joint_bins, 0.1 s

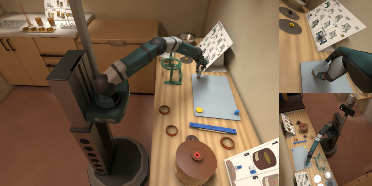R joints -38 64 57 21 0, 650 476 80, 0 0 -100, 79 62 0, 19, tips 15 23 125, 15 71 126, 6 43 74. Torso joints 661. Base. Camera 316 -597 872, -10 71 -70, 99 10 -4

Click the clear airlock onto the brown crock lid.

128 128 128 128 128 12 128 129 127 128 127 127 128 128 127 128 128 128 128
